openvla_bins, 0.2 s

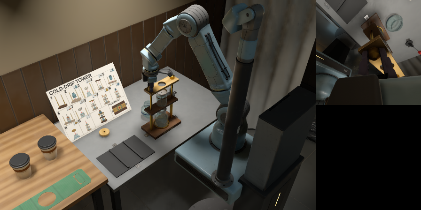R -33 -80 1647, -1 78 63, -31 -60 74, 24. Base. Camera 1285, 0 -78 -63

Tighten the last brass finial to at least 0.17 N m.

124 128 128 126 188 177 1 128 128 128
